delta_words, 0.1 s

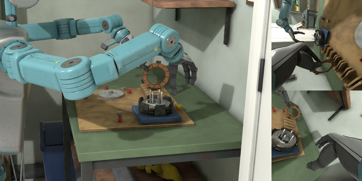R 152 404 1381, 11 99 13, 60 -17 78, 70, tips 15 4 124, 21 89 125, 4 89 125. L 41 427 1704, 64 76 12, -19 0 98, 0, tips 15 -41 124, 16 -54 125, 6 -44 65. Base. Camera 561, 0 29 96, 100 -1 0

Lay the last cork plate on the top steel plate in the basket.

R right 0 open 1t500499500i500500500m500500500 L left 4 up 13 near 5 tipaway 3 cw 3 tipright 2t501489496i502510496m500500499 B500500500
